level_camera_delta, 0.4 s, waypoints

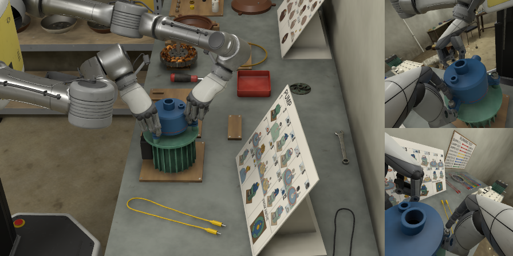R -153 1079 1469, 21 98 6, 42 -3 -91, 11, tips 15 31 134, 17 68 135, 7 48 72, -11 45 65. L -37 1079 1524, -19 98 11, 63 4 77, 12, tips 15 -31 134, 19 -70 136, 7 -48 73, -11 -45 64. Base. Camera 1246, -2 59 81, 100 4 0

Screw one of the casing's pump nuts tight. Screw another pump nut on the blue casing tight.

R501496499500428500498t500501500i499500501m500499506r500499505 L500496500500500500497t501498500i500500500m500500500r500500500 B500500500
